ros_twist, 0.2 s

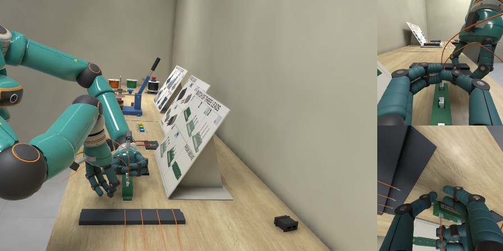R 419 -79 32, 23 19 -96, -62 78 0, 10, tips 0 -14 145, 12 14 146, -12 13 146. L 479 -35 70, 2 -100 -1, -100 -2 -5, 0, tips 0 6 129, 12 -4 131, -12 -3 131. Base. Camera 421 -1020 435, 21 95 -22, 98 -19 9

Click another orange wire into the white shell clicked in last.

right_twist: {linear: {x: 0.000, y: 0.000, z: 0.000}, angular: {x: 0.00, y: 0.00, z: 0.00}}
right_gripper: {position: 0.011}
right_thumb: {thumb_x: 0.000, thumb_y: 0.000, thumb_z: 0.000}
right_index: {index_x: 0.000, index_y: 0.000, index_z: 0.000}
right_middle: {middle_x: 0.000, middle_y: 0.000, middle_z: 0.000}
left_twist: {linear: {x: 0.001, y: 0.002, z: -0.016}, angular: {x: 0.00, y: 0.00, z: 0.00}}
left_gripper: {position: 0.000}
left_thumb: {thumb_x: 0.000, thumb_y: 0.000, thumb_z: 0.000}
left_index: {index_x: 0.000, index_y: 0.000, index_z: 0.000}
left_middle: {middle_x: 0.000, middle_y: 0.000, middle_z: 0.000}
cmd_vel: {linear: {x: 0.000, y: 0.000}, angular: {z: 0.00}}
